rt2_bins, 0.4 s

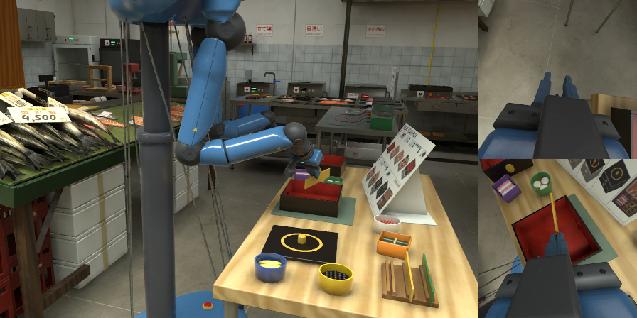R 411 -149 949, 54 45 -71, 65 -76 0, 3. L 471 534 900, 36 62 -69, 87 -50 0, 27. Base. Camera -138 -1411 1345, 21 94 -25, 98 -21 2

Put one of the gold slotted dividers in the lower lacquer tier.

0 126 142 111 128 128 150 255 128 128 128 128 128 128 183 128 128 128
